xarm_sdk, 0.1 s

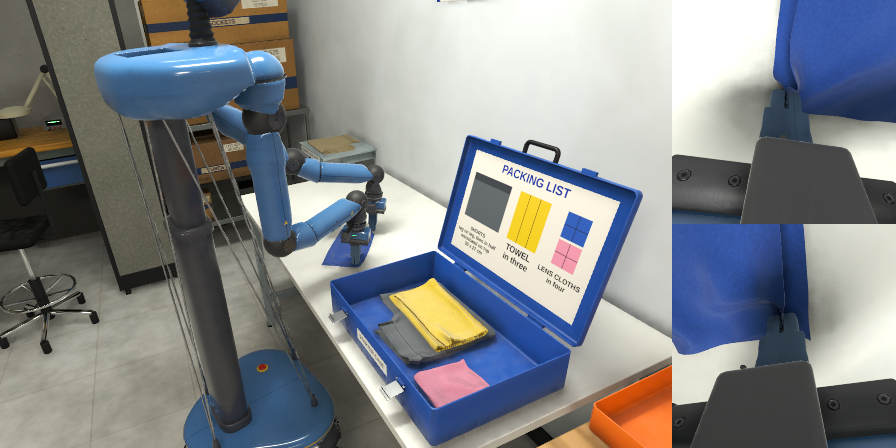R 380 -167 23, -6 4 -100, 63 -77 -7, 2. L 587 -7 24, -5 5 -100, -63 77 7, 2. Base. Camera -447 -1327 850, 49 76 -43, 82 -57 -7
right.set_servo_cartesian([380.1, -166.6, 23.2, -176.2, 1.0, 39.5])
right.set_gripper_position(15)
left.set_servo_cartesian([587.3, -7.2, 24.1, 176.0, -0.6, -140.7])
left.set_gripper_position(15)
base.move(0.0, 0.0, 0.0)

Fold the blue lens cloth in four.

right.set_servo_cartesian([380.5, -167.0, 20.9, -176.0, 0.8, 39.5])
right.set_gripper_position(23)
left.set_servo_cartesian([587.8, -8.4, 21.9, 175.9, -0.7, -140.7])
left.set_gripper_position(32)
base.move(0.0, 0.1, 0.0)
